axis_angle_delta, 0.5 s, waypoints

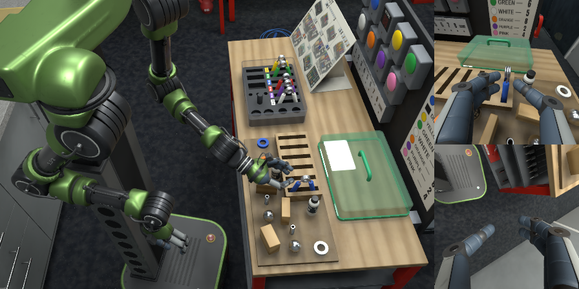R 170 -225 957, 35 -2 -94, 94 -4 35, 40, tips 0 -29 145, 12 28 146, -12 28 146. L 484 68 1006, 84 32 -44, 33 -94 -5, 21, tips 0 19 145, 12 -18 147, -12 -18 146. Base. Camera 468 -673 2077, -18 60 -78, 98 21 -6

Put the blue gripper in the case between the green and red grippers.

right position: 0.0 0.0 0.0; gripper: 4.0; thumb: 0.0 0.0 0.0; index: 0.0 0.0 0.0; middle: 0.0 0.0 0.0
left position: 0.1 0.2 -5.1; rotation: 0.56 -0.35 -0.75 0.7; gripper: 2.0; thumb: 0.0 0.0 0.0; index: 0.0 0.0 0.0; middle: 0.0 0.0 0.1
base: 0.0 0.0 0.0
